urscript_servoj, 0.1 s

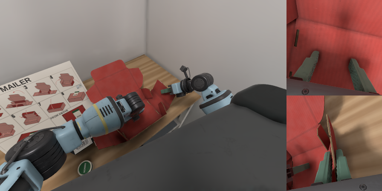R joints 19 31 6 113 56 -71 5, 483 -317 108, 58 43 -69, 19 -90 -40, 10. L joints 78 -8 -91 69 46 -82 91, 457 -102 17, 25 5 -97, 19 -98 0, 60. Torso joints 464. Base. Head -25 52. Camera 143 -31 615, 56 -26 -79, -42 -91 0
servoj([0.3247, 0.5398, 0.1112, 1.9711, 0.9708, -1.2466, 0.0798]) # right
rq_move(232) # right
servoj([1.3675, -0.1317, -1.5915, 1.2000, 0.7956, -1.4370, 1.5967]) # left
rq_move(117) # left
set_torso([0.464])
set_base([0.000, 0.000, 0.0000])
set_head([-0.4376, 0.9060])

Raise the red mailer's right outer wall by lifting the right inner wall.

servoj([0.3674, 0.5466, -0.0093, 2.0872, 0.7582, -1.3283, 0.1911]) # right
servoj([1.3564, -0.1385, -1.6006, 1.1695, 0.7917, -1.4169, 1.5877]) # left
rq_move(115) # left
set_torso([0.463])
set_head([-0.4363, 0.9063])
